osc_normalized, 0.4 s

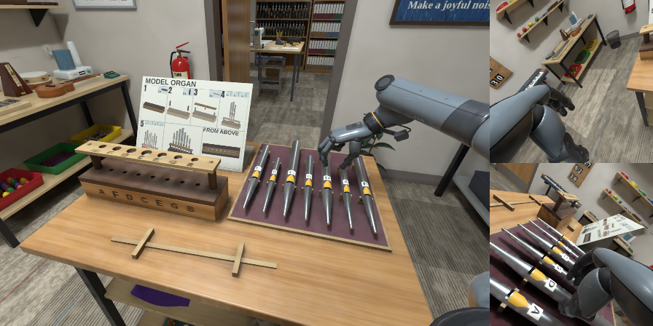R 558 -536 89, 8 9 -99, 64 76 12, 34, tips 17 21 124, 26 72 124, 6 72 124, -13 40 67. L 458 442 288, 1 0 -100, -95 -31 -1, 68, tips 17 -4 124, 27 -89 125, 6 -89 125, -13 -40 66. Base. Head -25 33. Camera 131 -38 474, 76 -36 -54, -43 -90 0

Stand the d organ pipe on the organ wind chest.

[0.019, 0.015, -0.054, 0.004, -0.009, 0.001, 0.29, 0.000, 0.000, 0.000, 0.000, 0.000, 0.000, 0.000, 0.000, 0.000, 0.000, 0.000, 0.000, 0.000, 0.000, 0.000, 0.000, 0.000, 0.000, -0.41, 0.000, 0.000, 0.000, 0.000, 0.000, 0.000, 0.000, 0.000, 0.000, 0.000, 0.000, 0.000, 0.000, 0.000, 0.000, 0.000, 0.000]
